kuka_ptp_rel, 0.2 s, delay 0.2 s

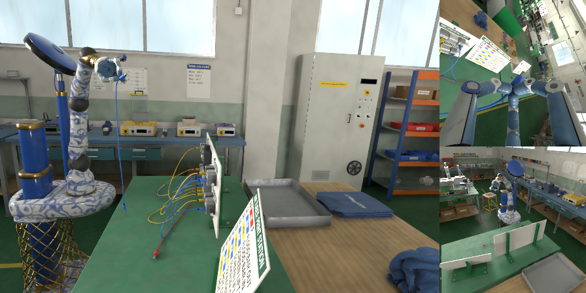R joints 5 3 -55 52 17 57 48, 393 -403 635, 66 -67 -34, -50 -73 47, 5, tips 0 -10 133, 9 5 131, -8 6 133. Torso joints 454. Base. Camera 640 -1497 647, 13 96 -24, 99 -12 4

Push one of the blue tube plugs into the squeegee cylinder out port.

GRIP(0.0)
